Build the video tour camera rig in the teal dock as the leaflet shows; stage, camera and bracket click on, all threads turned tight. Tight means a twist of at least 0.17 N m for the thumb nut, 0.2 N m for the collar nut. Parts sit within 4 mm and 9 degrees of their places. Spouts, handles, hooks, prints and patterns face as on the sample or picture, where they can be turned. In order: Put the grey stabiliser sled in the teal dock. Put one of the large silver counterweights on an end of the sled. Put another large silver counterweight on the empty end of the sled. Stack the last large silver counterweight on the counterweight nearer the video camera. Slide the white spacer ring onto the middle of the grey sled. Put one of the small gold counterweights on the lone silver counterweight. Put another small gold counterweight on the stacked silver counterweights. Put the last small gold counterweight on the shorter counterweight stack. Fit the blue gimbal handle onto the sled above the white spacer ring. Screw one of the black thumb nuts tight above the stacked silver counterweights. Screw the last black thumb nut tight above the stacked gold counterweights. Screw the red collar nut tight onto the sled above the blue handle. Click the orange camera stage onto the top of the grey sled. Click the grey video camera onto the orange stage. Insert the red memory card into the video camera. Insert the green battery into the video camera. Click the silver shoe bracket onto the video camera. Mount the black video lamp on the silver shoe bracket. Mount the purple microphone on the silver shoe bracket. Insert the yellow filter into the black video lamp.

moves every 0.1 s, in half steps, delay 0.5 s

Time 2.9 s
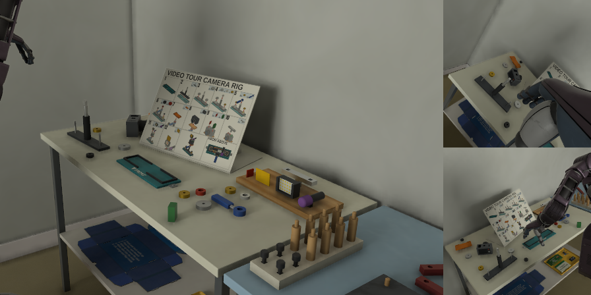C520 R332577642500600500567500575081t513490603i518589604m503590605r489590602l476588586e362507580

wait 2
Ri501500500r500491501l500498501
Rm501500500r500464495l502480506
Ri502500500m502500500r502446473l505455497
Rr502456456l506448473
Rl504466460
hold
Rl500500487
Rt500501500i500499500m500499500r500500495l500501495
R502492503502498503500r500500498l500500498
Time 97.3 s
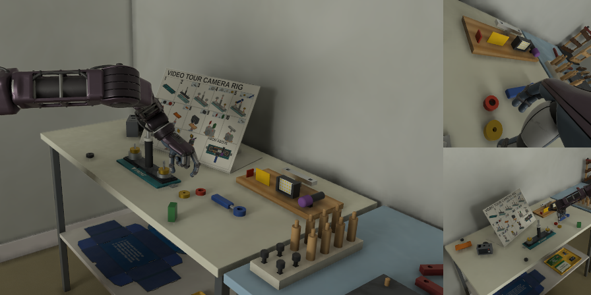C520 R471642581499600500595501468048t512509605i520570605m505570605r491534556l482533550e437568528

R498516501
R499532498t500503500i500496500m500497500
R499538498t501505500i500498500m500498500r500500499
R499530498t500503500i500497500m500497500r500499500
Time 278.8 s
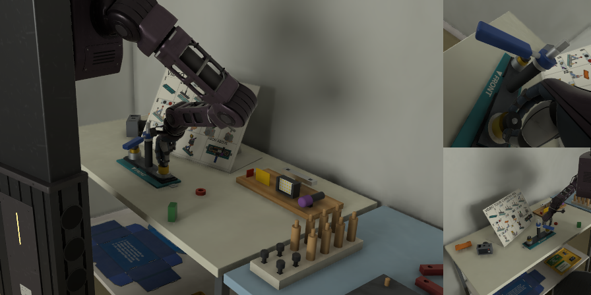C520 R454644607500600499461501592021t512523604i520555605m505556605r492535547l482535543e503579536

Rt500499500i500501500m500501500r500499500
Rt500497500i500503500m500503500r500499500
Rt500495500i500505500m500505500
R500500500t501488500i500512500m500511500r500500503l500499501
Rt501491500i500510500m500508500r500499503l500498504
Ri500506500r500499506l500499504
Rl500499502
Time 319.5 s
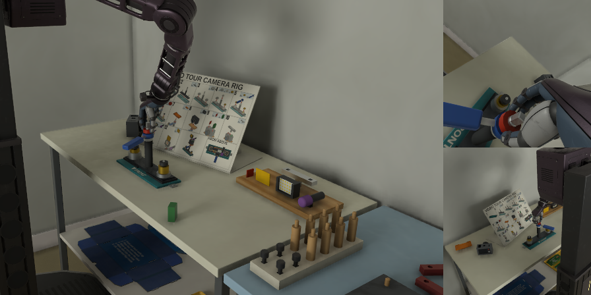C520 R440623626500600500441500581027t512519605i521558606m505558605r492533550l482533545e466529566

R498498504500380500500i499500500r500501503
R498498501500378500500r500500503l500500503e495504601
R500498500499376498500r500500502e492492607
R500498500499378498500
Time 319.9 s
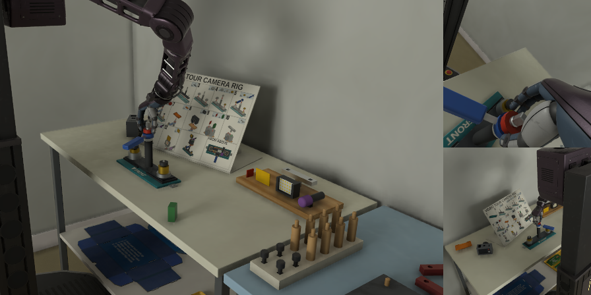C520 R440623625500600500421500561035t512515605i521563606m505562605r492533550l482533545e464533566

R498500501499386498500l500500501e484490589
R500500500499398498500t500506500i500494500m500495500
R501498502499422498500
R500498500499448498500i500493500m500495500
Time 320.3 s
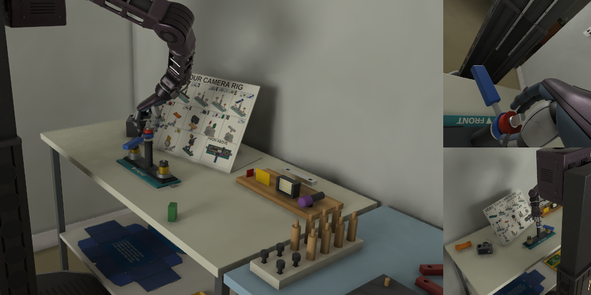C520 R439623625499600501401499486036t512515605i520563606m505563605r492534554l482533548e464536582

Rt500501500i500498500m500495500
R498500501499506498500t500504499i500496499m500498499
R498500501500544500500t501510497i499494498m500497498r500501499l501500499
R498500501500578500500t501515496i499492498m500495498r500500497l501500498e514504454
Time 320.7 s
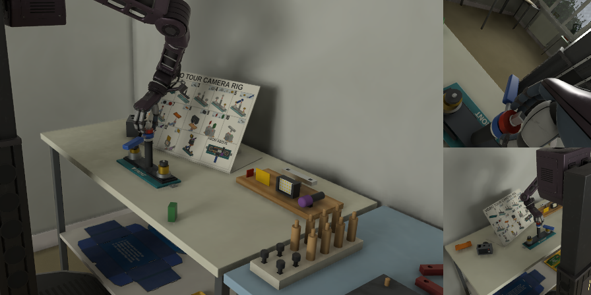C520 R439623625499600500439500421034t513516605i520562606m505562605r492533555l482533550e461534600

R497500499500604500500
R497500499500616500500r500500498l501500498e519502419
R496500500500620500500t502514497i499492498m499494498r500500498l500500498
R496498500500622500500t503515496i499492498r500500498
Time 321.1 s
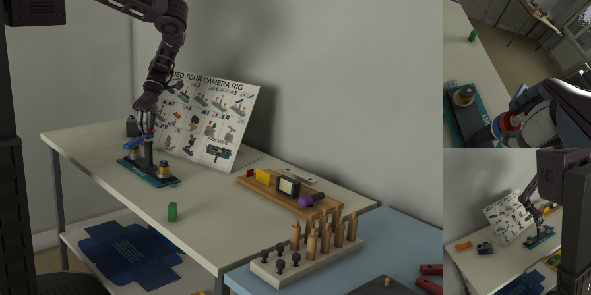C520 R440623625500600499456499410027t513519605i520559606m505558606r492533555l482533550e460534603

R496498500500622500500r500500498l500500498e506494398
R497498499502618499500r500500498
R497500499502612499500e501484420
R497498499500600500500r500501498l500501498
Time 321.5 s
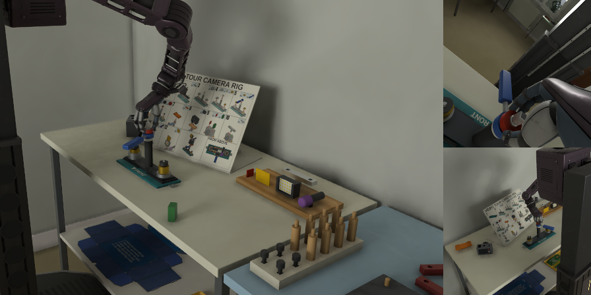C520 R440623625499600500412499453025t512520604i520558606m506558605r492534552l483533548e463535591

R496498500500576500500
R496498500500552500500
R496498500502526499500
Ri498491498r499501499l500501499
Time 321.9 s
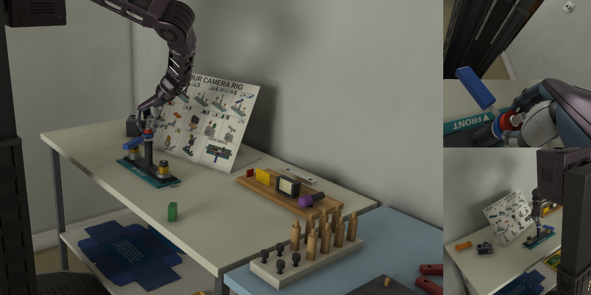C520 R440623625500600500406500533025t512520604i520557605m505557605r492534550l482533546e464534573

hold
R497498502500500500500
hold
hold
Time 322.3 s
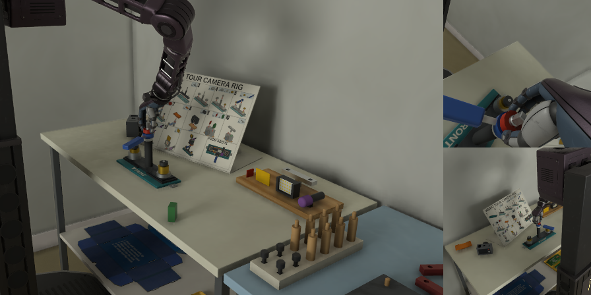C520 R440623625500600500437500578024t512521604i520558606m505557605r492534548l482534544e465530565

R496498500500502500500t501508499i500496499m500497499
Rt499500500i500499500m500500501
R498498501500498500500t500498500i500502500m500502500
R498500501499484498500t500496500i500505500m500504500
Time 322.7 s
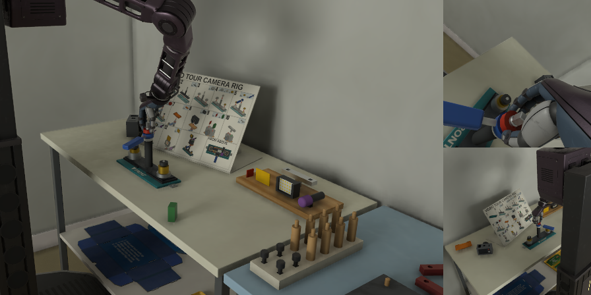C520 R440623625500600500440500580025t512521604i520558606m504557605r491535548l482535543e465530565

R497500499499454498500i500505500m500505500
R497500499500422500500t500497500
R498500501500396500500t501499500i500502500r500500502l500500502e497524553
R498500504500384500500r500499503l500499503
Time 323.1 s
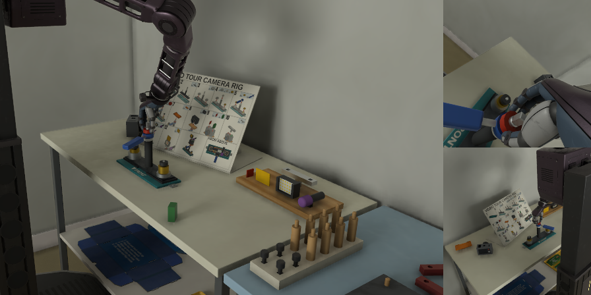C520 R440623625499600501441499581027t512519605i520558606m504558605r491535547l482535543e465530565

R499498505500378500500m501501500r500498504l501497504
R498498501498378501500r500499505l501498504e495506601
R500500500499378498500l500500503
R500500500499378498500r500501503l500500502
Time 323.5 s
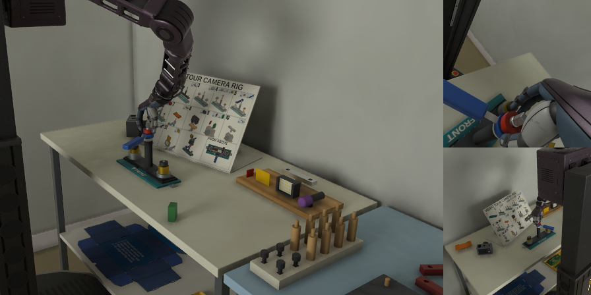C520 R440623625500600500416500554035t512515605i520563606m504563605r491535547l482535543e464533566

R498500501499384498500r500500502e484492586
R500498500499396498500t500505500i500494500m500495500l501500501e486478585
R500498500499420498500
R500498500499448498500t500505500i500493500m500495500
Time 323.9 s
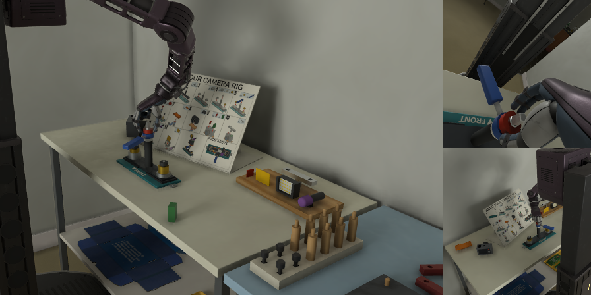C520 R439623626499600500403499476036t513515604i520564606m505563605r491533553l482533548e464536582

R497500499499480498500t500504500m500494500
R499500498499506498500t500499500i500498499m500494500e501496502
R498500501500544500500t500501499i500496499m500499499e508500479
R498500501500578500500t501508498i500494498m500498498
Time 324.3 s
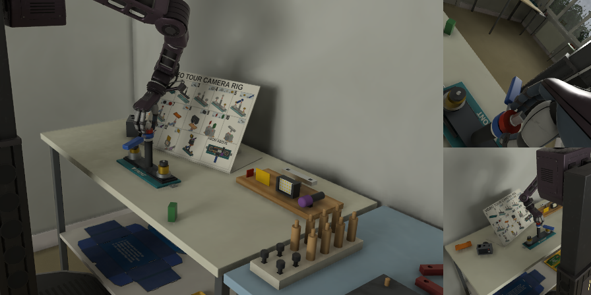C520 R439623626499600500445499416031t513517605i520561606m505561606r492534555l482533549e461534600

R498500501500604500500t502515497i499492499m500496498r500500498l500500498
R500500500500616500500t502513498i499493499e519504419
R498500501500620500500t502514497m500495498r500500497
R497500499500620500500t503514497i498491498m499493498l501500498
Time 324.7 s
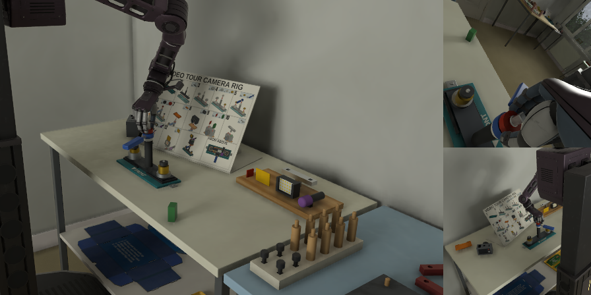C520 R439623625500600499453499411027t512518605i520558606m505557606r492534555l482533550e460533604

R497500499500622500500t503515496i498490497r500500498e507494400
R497500499502622499500t504516496r500500498l501500498
R497500499502614499500r500500498l500500498
R497498499500604500500r500500498e502480438
